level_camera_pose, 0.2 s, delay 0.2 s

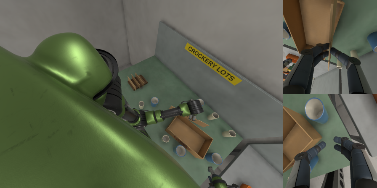R 439 769 -165, 28 94 20, 16 16 -97, 20, tips 0 -19 146, 12 18 146, -12 18 146. L 397 730 190, 23 93 -27, 56 10 82, 0, tips 0 8 144, 12 -6 146, -12 -6 146. Base. Camera 921, 0 88 48, 100 0 0
R610692209528594520516516403020t500500500i500500500m500500500 L599683297523593473556510582000t500500500i500500500m500500500 B500500500

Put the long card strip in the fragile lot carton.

L602683269523593472556511582000t500480488i500516492m500517492
